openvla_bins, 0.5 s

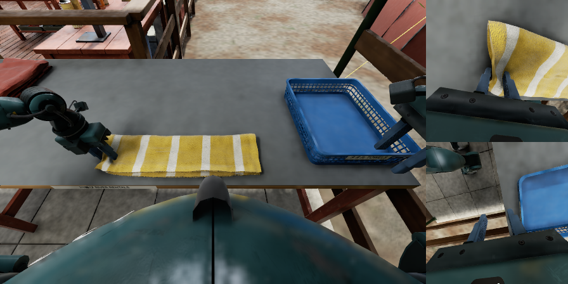R 346 27 337, 0 62 78, -1 -78 62, 45. L -321 43 532, 18 60 78, 98 -11 -14, 26. Base. Head 0 52. Camera 1242, 0 -62 -79

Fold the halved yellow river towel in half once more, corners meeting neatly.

128 128 128 128 128 128 104 128 128 128 128 127 129 32 128 128 128 128 128
